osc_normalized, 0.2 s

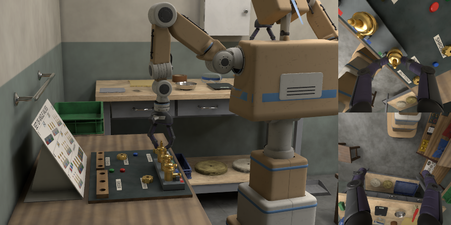R 393 -114 452, 0 0 -100, 0 100 0, 126, tips 0 -74 146, 0 74 147. L 26 519 100, 0 0 -100, 70 71 0, 25, tips 0 21 145, 0 -20 145. Base. Camera -1484 967 609, 93 -29 -23, -30 -95 1

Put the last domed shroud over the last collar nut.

[0.000, 0.000, 0.000, 0.000, 0.000, 0.000, -1.00, 0.000, 0.000, 0.000, 0.000, 0.000, 0.000, 0.000, -0.001, 0.000, 0.000, 0.000, 0.000, 0.83, 0.000, 0.118, 0.056, 0.000, -0.159, 0.096, 0.000, 0.000, 0.000]
